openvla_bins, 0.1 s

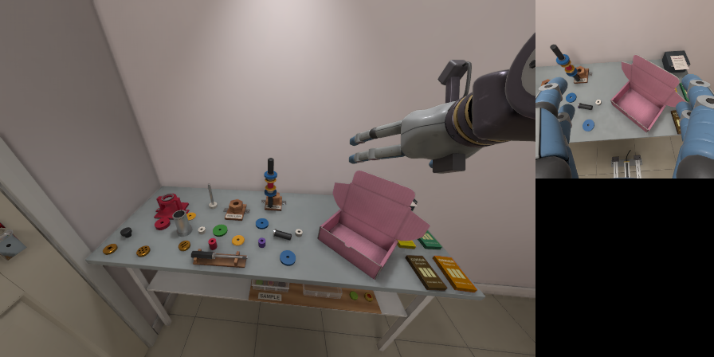R 247 -52 353, 11 8 99, 99 7 -12, 126, tips 18 -74 147, 18 74 147, -18 74 147, -18 -74 147. Base. Camera 1360, 0 -85 -52

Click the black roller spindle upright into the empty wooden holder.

128 128 128 128 128 128 255 128 128 128 128 128 128 128 128 128 128 128 128 144 128 128
